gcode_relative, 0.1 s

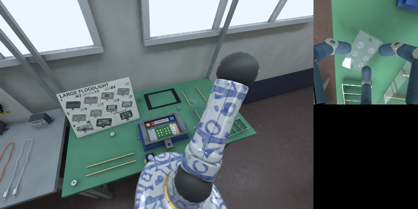R 288 -263 838, -2 -1 -100, 95 -32 -1, 48, tips 0 -34 136, 26 17 135, -26 17 135. Base. Camera 14 128 1605, 61 -19 -77, -29 -96 0

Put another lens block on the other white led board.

G91 G1 X8.3 Y10.0 Z21.8 A-1.6 B-0.4 C-6.7 S33.2
